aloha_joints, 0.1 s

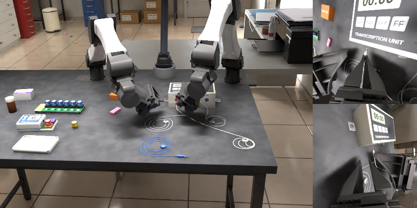R joints 29 54 59 68 38 15, 373 35 47, -40 68 -62, -5 66 75, 20. L joints 15 32 92 59 52 13, 363 101 39, -20 -58 -79, -4 81 -58, 5. Camera 1447 217 569, -88 -16 -44, -16 99 -4
[0.269, 0.567, 1.600, 1.027, 0.915, 0.222, 0.07, 0.507, 0.949, 1.028, 1.192, 0.670, 0.260, 0.26]

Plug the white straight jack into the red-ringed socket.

[0.272, 0.548, 1.628, 1.014, 0.915, 0.228, 0.00, 0.507, 0.949, 1.028, 1.192, 0.670, 0.260, 0.26]
